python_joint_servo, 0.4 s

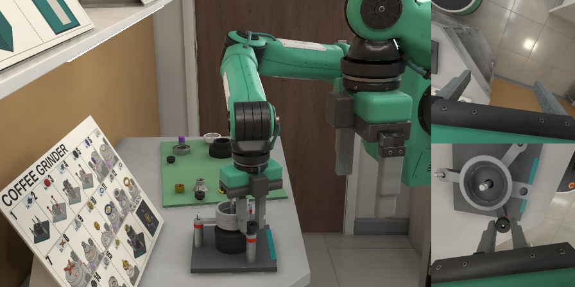R joints 102 -14 -101 73 -75 81 162, 501 232 978, 0 -1 -100, -97 -23 0, 25. L joints 166 80 -137 100 -74 116 -162, 430 559 1201, 0 0 -100, 0 100 0, 110. Torso joints 607. Camera 674 1087 1457, -12 -93 -34, -99 13 -3
right.servo_j([1.782, -0.250, -1.759, 1.273, -1.305, 1.411, 2.822])
right.gripper.move(0.025)
left.servo_j([2.894, 1.390, -2.392, 1.739, -1.296, 2.018, -2.823])
left.gripper.move(0.110)
torso.move(0.607)

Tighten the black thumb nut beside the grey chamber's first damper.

right.servo_j([1.765, -0.247, -1.741, 1.274, -1.330, 1.428, 2.501])
right.gripper.move(0.040)
